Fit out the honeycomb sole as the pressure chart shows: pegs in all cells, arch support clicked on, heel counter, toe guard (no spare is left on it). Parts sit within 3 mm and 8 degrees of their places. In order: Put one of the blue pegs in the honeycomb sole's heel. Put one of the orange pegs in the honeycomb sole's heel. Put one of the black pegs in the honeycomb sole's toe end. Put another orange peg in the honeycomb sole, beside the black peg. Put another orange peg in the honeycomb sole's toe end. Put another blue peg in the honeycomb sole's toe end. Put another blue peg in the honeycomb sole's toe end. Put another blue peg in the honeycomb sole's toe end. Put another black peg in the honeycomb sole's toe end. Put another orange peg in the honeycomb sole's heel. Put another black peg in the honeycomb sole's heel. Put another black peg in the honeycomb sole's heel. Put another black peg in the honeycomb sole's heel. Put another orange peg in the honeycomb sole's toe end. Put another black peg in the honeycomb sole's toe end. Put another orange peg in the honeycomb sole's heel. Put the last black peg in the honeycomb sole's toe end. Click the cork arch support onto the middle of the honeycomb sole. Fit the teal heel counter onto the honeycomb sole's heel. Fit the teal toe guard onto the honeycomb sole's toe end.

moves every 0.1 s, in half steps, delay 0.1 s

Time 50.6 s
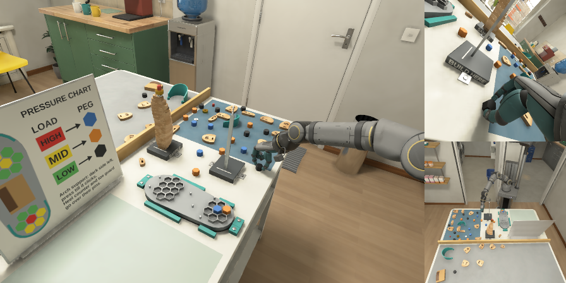C535 R551642424500600500433500575011t513522604i513556605m505536562e606565343

Rt500499500i499500500
Rt500503500i500496499m500500499
Rt500507498i501492498m500500497
Rt501510497i502490497
Rm500500497
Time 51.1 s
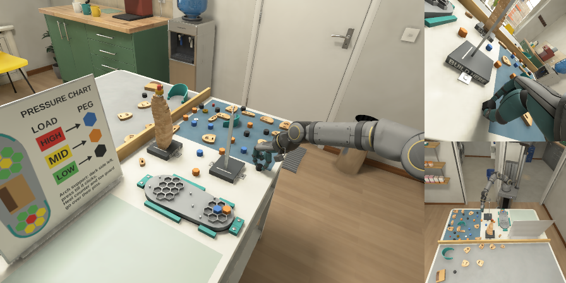C535 R551642424500600500433500575009t513524604i513554605m505536561e606565343

R500496500t501510497i501490497m500500497
R500480500
R500458500t501510498m500500497
R495426493500508500500
R488404481500516500500
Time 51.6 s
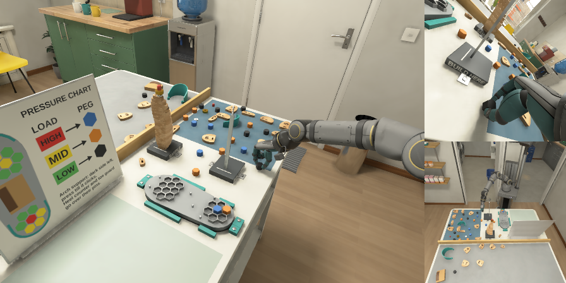C535 R551639424500600500433500575008t513524604i513554605m506536557e607564343

R473400457500528500500m500500498
R460416434500538500500
R445442414500546500500
R440466401500548500500m500501498e439442406
R437482396500550500500e440454411
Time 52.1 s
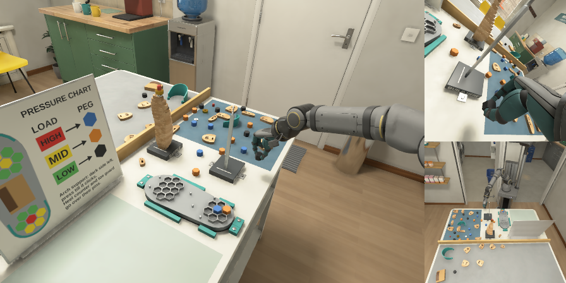C535 R545623415500600500448500585008t513524604i513554605m506536554e600551331

R437490396502548500500
R441494405502542500500
R449498417500532500500
R463498438500520500500
R473500455
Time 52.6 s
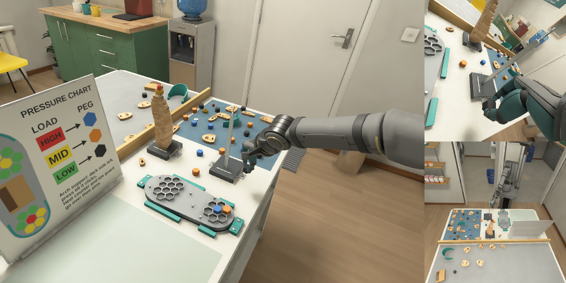C535 R534621396500600500475500597009t513524604i513554605m506537553e590545315

R483500474
hold
hold
hold
hold
